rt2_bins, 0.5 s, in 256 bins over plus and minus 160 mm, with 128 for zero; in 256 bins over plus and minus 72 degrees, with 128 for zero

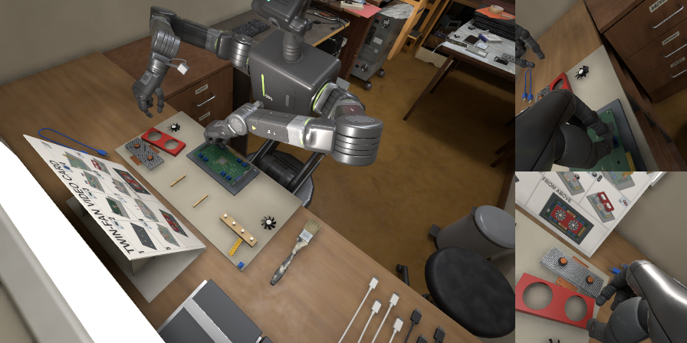R 481 -253 921, 0 0 -100, 100 0 0, 10, tips 15 29 124, 15 64 126, 6 44 74, -10 40 66, -21 39 60. L 383 -36 851, 1 -1 -100, -11 99 -1, 0, tips 17 -40 124, 22 -50 125, 6 -44 66, -10 -42 59, -22 -41 53. Base. Camera 786 416 1531, -48 -33 -81, -66 75 9

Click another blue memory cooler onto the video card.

0 129 128 127 128 128 128 228 128 128 128 128 128 128 128 128 128 128 128 128 128 128 128 130 129 148 128 128 128 255 127 140 131 126 115 132 128 128 132 128 128 129 128 128 130 128 128 128
